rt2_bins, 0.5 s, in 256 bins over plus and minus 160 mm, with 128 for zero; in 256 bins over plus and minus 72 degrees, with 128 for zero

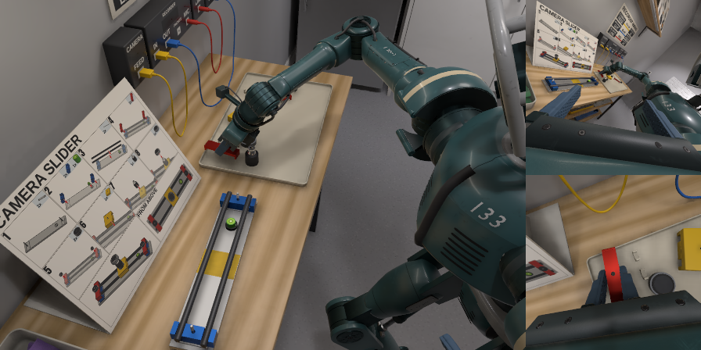R 454 -446 44, 43 -28 -86, -53 -85 1, 23. L 308 242 307, 19 -97 -13, -88 -22 42, 110. Base. Camera 482 395 792, -11 -69 -71, -99 15 0

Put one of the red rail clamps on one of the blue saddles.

0 135 187 163 128 129 131 255 128 128 128 128 128 128 0 128 128 128
